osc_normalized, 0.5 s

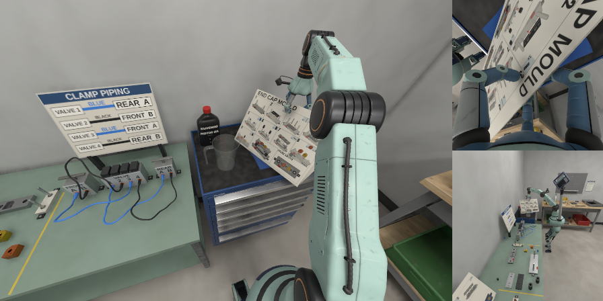R 559 -251 317, -1 5 -100, 42 -91 -5, 28, tips 0 -22 132, 19 11 133, -19 11 133. Base. Head -15 45. Camera 49 189 673, 68 -18 -71, -26 -97 0

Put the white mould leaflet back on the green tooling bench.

[0.000, 0.000, 0.000, 0.000, 0.000, 0.000, 0.83, 0.000, 0.011, 0.001, -0.031, -0.018, 0.001, 0.032, -0.022, 0.001, 0.000, 0.000, 0.000, 0.000, 0.000]
